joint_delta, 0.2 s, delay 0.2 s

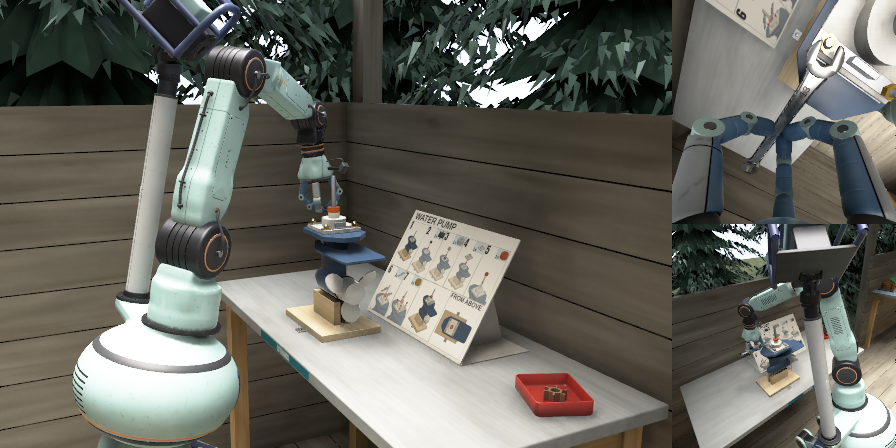R joints -36 2 103 -13 62 -139, 371 223 990, 12 -2 -99, -99 1 -12, 8, tips 0 -20 133, 7 4 132, -7 4 132. Torso joints 141. Base. Camera -430 -1376 1313, 46 87 -20, 88 -47 0

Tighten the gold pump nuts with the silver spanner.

R510495515497485492492t500504498i496497497m504497497 B500500500
